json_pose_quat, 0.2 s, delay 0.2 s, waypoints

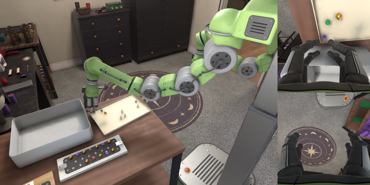R 362 -141 61, 0 0 -100, 0 100 0, 126, tips 18 -74 147, 18 74 147, -18 74 147, -18 -74 147. L 561 565 54, 6 25 -97, -97 24 0, 22, tips 19 19 147, 18 -19 147, -18 -19 147, -18 19 147. Base. Camera -209 836 705, 63 -51 -59, -65 -76 -4
{"right": {"position": [0.362, -0.141, 0.061], "rotation": [0.001, 0.000, 1.000, 0.000], "gripper": 0.126, "thumb": [0.018, -0.074, 0.147], "index": [0.018, 0.074, 0.147], "middle": [-0.018, 0.074, 0.147], "ring": [-0.018, -0.074, 0.147]}, "left": {"position": [0.561, 0.565, 0.054], "rotation": [0.102, -0.613, 0.779, 0.080], "gripper": 0.022, "thumb": [0.019, 0.019, 0.147], "index": [0.018, -0.019, 0.147], "middle": [-0.018, -0.019, 0.147], "ring": [-0.018, 0.019, 0.147]}, "base": [0.000, 0.000, 0.000]}

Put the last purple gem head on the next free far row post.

{"right": {"rotation": [0.001, 0.000, 1.000, 0.001]}, "left": {"position": [0.561, 0.566, 0.043], "rotation": [0.104, -0.612, 0.780, 0.083], "middle": [-0.018, -0.018, 0.147], "ring": [-0.018, 0.018, 0.147]}}
